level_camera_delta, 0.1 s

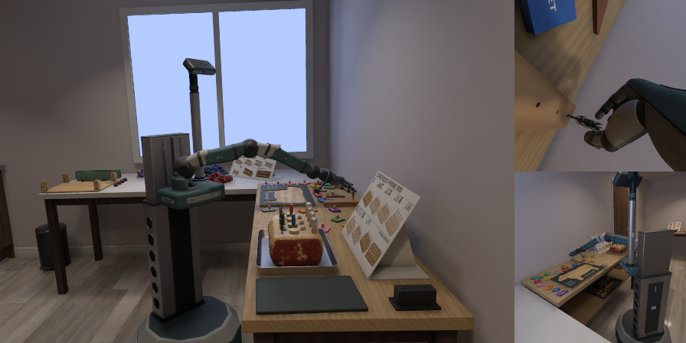R 490 480 1886, 74 47 -48, 55 0 84, 14, tips 15 27 124, 15 68 125, 6 43 74. Base. Camera 559, -1 19 98, 100 3 0

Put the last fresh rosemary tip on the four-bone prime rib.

R500500500500500500494t500504500i500495500m500500500 B500500500
